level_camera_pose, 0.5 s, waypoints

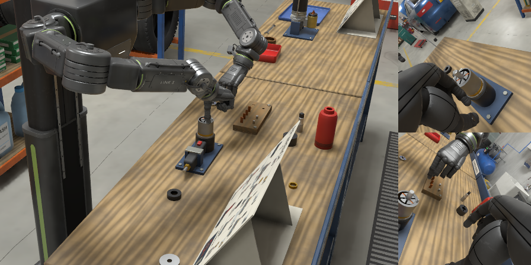R 76 713 1380, 7 99 16, 66 -16 74, 38, tips 12 4 105, 12 73 105, 5 37 62, -8 34 55, -18 33 50. L 111 775 1598, -6 100 -4, 64 7 77, 5, tips 13 -27 104, 13 -52 105, 6 -36 60, -8 -35 53, -18 -33 49. Base. Camera 920, 2 49 87, 100 -4 0
R519678595507599516566484574038t500500500i500500500m500500500r500500500l500500500 L528694650494600496564507577005t500500500i500500500m500500500r500500500l500500500 B500500500

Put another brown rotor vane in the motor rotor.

Rm500500499r500500499 L550711687499600500539501592005i500501500m500500501r500501502l500500501
